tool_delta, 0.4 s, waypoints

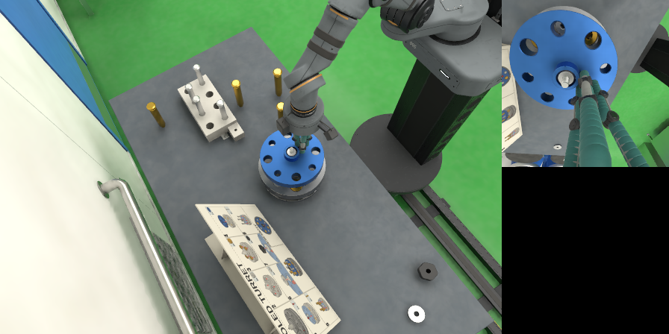R 46 958 511, 0 100 0, 0 0 100, 14. Base. Camera 1122, -10 90 42, 99 11 0

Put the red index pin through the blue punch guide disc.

R499500500500500500515
